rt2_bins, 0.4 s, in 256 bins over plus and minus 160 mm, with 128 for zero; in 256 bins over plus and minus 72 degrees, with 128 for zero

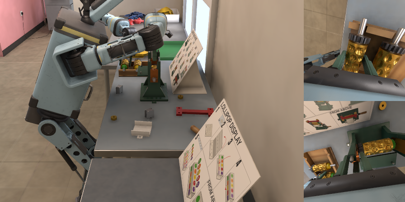R 450 46 183, 0 3 -100, -16 -99 -3, 34. L 307 328 50, -17 3 -98, 97 -17 -17, 50. Base. Camera 141 -1623 762, 15 88 -45, 98 -17 0

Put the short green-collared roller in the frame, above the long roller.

0 121 118 172 127 128 135 158 140 95 185 127 126 128 161 128 128 128
